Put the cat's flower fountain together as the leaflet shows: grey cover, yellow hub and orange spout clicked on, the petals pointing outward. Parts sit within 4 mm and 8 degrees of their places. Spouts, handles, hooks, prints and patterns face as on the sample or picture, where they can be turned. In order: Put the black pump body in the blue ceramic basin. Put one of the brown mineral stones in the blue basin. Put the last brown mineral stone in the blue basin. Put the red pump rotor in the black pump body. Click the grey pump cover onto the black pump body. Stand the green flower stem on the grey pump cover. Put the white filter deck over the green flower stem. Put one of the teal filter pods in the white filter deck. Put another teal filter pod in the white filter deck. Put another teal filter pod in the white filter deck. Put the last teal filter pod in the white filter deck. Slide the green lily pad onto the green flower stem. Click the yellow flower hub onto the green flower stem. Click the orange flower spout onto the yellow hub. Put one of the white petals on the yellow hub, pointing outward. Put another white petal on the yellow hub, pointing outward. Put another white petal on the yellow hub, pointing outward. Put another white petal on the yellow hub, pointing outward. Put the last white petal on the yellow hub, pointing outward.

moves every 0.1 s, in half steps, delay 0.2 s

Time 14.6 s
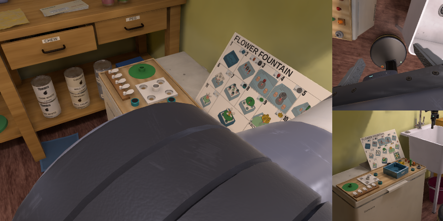C541 R565602308500600500584500445110e500525256

hold
B501502500
B503507500
B506514500
B509521500
B512528500
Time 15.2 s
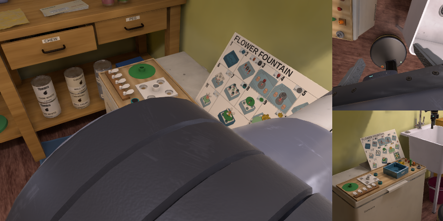C541 R564602309500600500584500445110e499525257

B514535500
R498500501 B517541500
B519545500
B521549500
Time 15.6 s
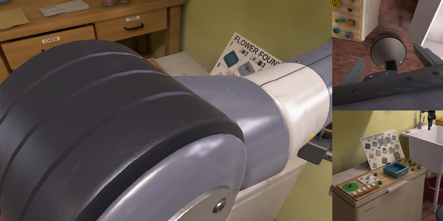C541 R555602321500600500584500445110e492525267

B523554501
B524558501
B526561500
B526562500
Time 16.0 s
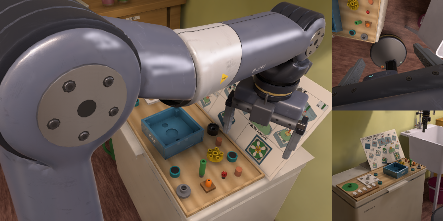C541 R541602342500600500584500445110e479525287

B527564500
B527565500
B528566500
B527564501
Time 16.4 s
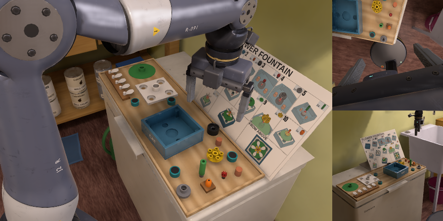C541 R524602367500600500584500445110e462525312

B526562501
B525559500
B525557500
B522552500
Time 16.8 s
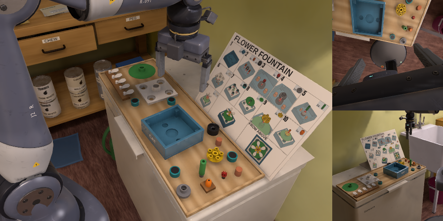C541 R507602392500600500584500445110e445525337

B520548500
B518543500
B516537500
B513530500
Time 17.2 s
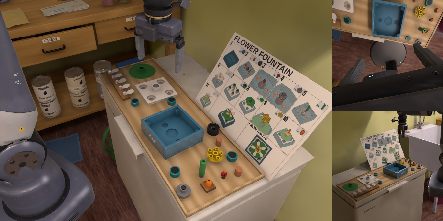C541 R493602413500600500584500445110e430525358

B510524500
B507518500
B504511500
hold
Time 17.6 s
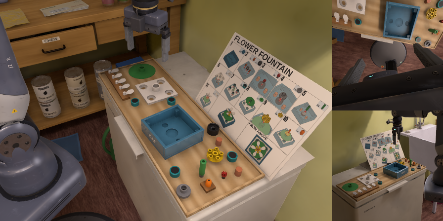C541 R485602424500600500584500445110e422525371

hold
hold
hold
R504502499500500500460
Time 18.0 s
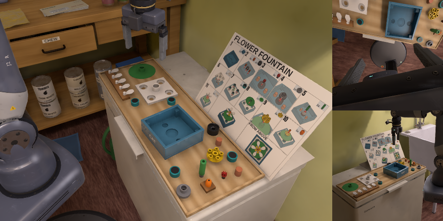C541 R484602426500600500584500445110e420525373

R522510498500504500460
R545522497500508500460
R563546496500510500463
R573570495500512500500
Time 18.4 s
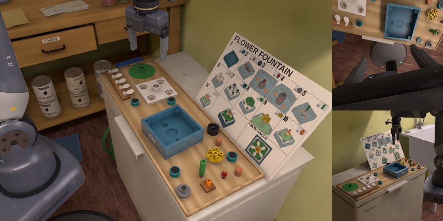C541 R488604425500600500583500444091e422526374

R569582496500514500500
R565586497500514500500
R564590498499514498500
R561590496499514498500
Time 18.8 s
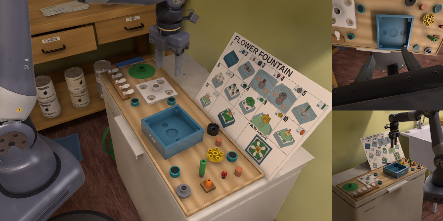C541 R503619425499600500577500436059e435531381

R559590497501512498500
R559592497502512499500
R559592497500514500500
R561592496499514498500
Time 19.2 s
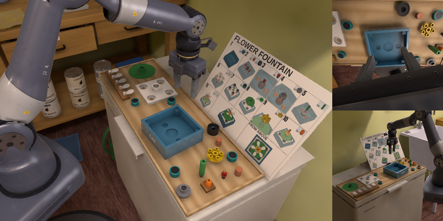C541 R517640424500600500570500429059e450539387

R561592496499514498500
R559586497502514499500
R557576495502514499500
R553564496499514498500
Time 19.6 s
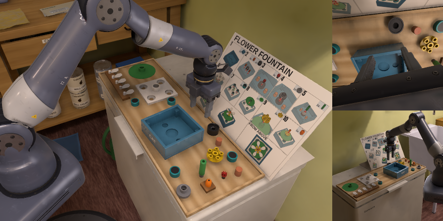C541 R530660424499600500562500422059e465553392

R541544498499512498500
R528526497499510498500
R514508498
R502502499
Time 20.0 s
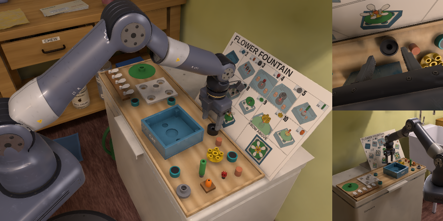C541 R541673423500600500554500416059e476567394

hold
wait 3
R498496499
R498494499
hold
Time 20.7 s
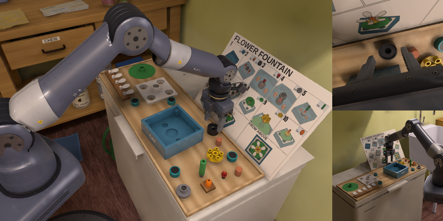C541 R542674423500600500553500415059e477569394

hold
hold
R501516498
R504532499
R502532499502500501500
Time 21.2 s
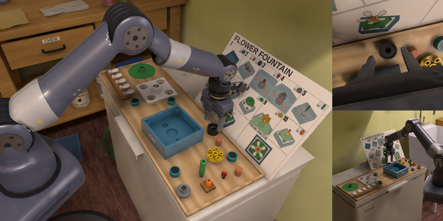C541 R542673423500600500553500415059e477569394

R498520499502500501478
R498508499500500500500
hold
hold
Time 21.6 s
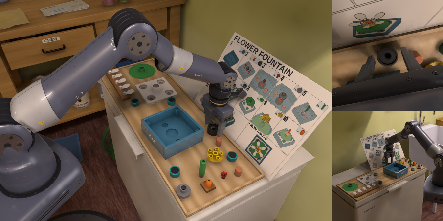C541 R543679423499600501553501415055e479573395

hold
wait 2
R496472499
R489444499
R473418499
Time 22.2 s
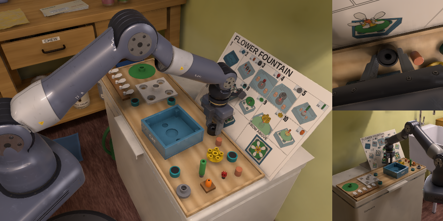C541 R543680423500600500553500415042e479573395

R453410496
R429430490
R407462485
R398504483
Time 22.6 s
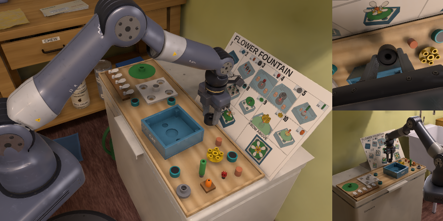C541 R537665423500600500553500415042e472561393

R401536485
R417550485
R435550488
R452542492
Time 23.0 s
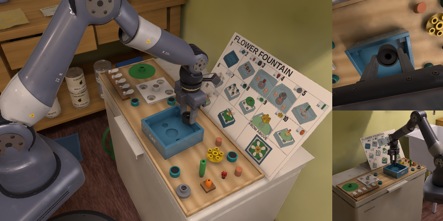C541 R516664420500600500553500415042e461548391

R470528496
R487512497
hold
hold
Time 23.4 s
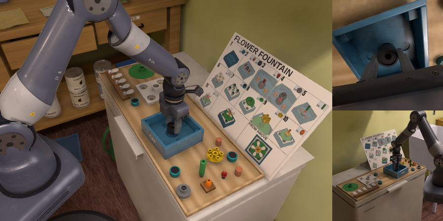C541 R505673418500600500553500415042e460548392

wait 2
R500504500
R498510501
R498510501
R500508500
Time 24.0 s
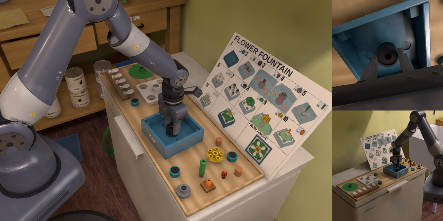C541 R505674418500600500553500415042e460549392

R500508500
R499508498
R499506498
hold
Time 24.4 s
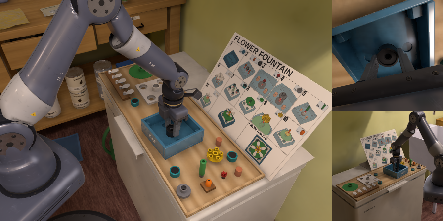C541 R505676418500600500553500415042e461550393

R498500501
hold
hold
R499498498
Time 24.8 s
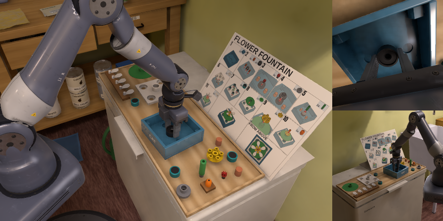C541 R505677418500600500553500415042e462551394

R499498498500500500510
R499498498499500498508
hold
hold
hold
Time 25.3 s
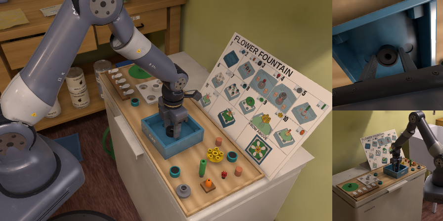C541 R505677418500600500553500415050e461550394

R500490500
R502476501
R516458506
R535444514500500500486
R559440513
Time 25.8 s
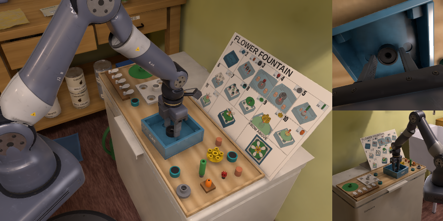C541 R505675419500600500553500415050e460549393

R577452509
R586476498
R593500486
R588522473
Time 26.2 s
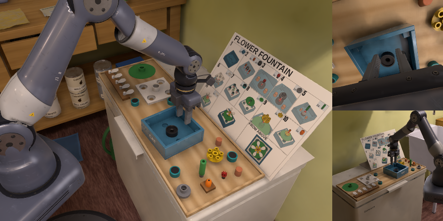C541 R517663421500600500553500415036e461549391

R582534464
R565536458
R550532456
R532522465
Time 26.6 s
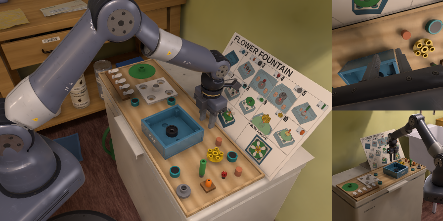C541 R537667416500600500553500415036e473560390

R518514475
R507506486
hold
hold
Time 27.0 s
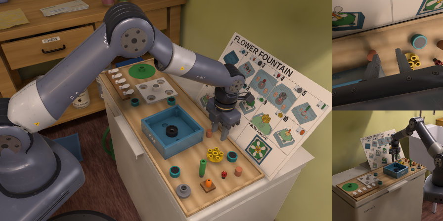C541 R545673408500600500553500415036e478566386

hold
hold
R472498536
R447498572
